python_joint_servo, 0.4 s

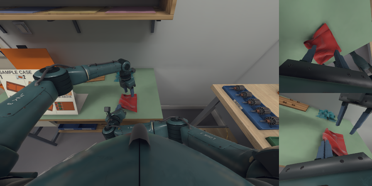R joints 42 -10 -98 72 -26 -87 70, 457 136 56, 94 0 -35, 18 -86 48, 2. L joints 79 14 -96 60 93 -77 0, 547 72 91, -9 -8 -99, -70 -71 12, 60. Torso joints 471. Base. Head 0 48. Camera 108 0 577, 67 0 -74, 0 -100 0
right.servo_j([0.734, -0.174, -1.712, 1.262, -0.452, -1.515, 1.214])
right.gripper.move(0.002)
left.servo_j([1.385, 0.249, -1.684, 1.039, 1.618, -1.350, 0.004])
left.gripper.move(0.060)
torso.move(0.471)
base.move(0.000, 0.000, 0.000)
head.move(0.000, 0.837)

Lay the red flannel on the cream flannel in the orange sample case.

right.servo_j([0.732, -0.171, -1.723, 1.264, -0.481, -1.520, 1.236])
right.gripper.move(0.000)
left.servo_j([1.360, 0.316, -1.647, 1.031, 1.664, -1.364, 0.204])
left.gripper.move(0.055)
head.move(0.001, 0.837)
